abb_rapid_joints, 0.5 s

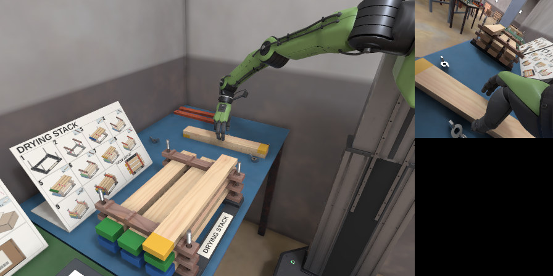R joints -62 53 30 67 50, -91 -617 60, -9 4 -100, 99 10 -8, 68, tips 15 5 125, 24 88 125, 7 88 125, -10 40 66. Torso joints 817. Base. Camera 832 -196 609, -76 -42 -50, -50 87 3
MoveAbsJ [-62.1,53.4,30.4,66.5,49.8], vmax, fine, tool0;
g_MoveTo 68.4;
Set_thumb [15.5,4.6,124.6];
Set_index [24.0,87.8,125.4];
Set_middle [6.6,88.3,125.5];
Set_ring [-9.9,40.4,65.6];
Set_torso [816.6];
Set_base [0.0,0.0,0.0];

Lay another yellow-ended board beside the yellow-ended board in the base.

MoveAbsJ [-61.1,52.1,32.8,60.2,48.2], vmax, fine, tool0;
g_MoveTo 69.0;
Set_thumb [15.5,4.7,124.6];
Set_index [24.0,88.0,125.4];
Set_middle [6.5,88.9,125.5];
Set_ring [-9.9,40.4,65.7];
Set_base [0.1,0.0,0.0];
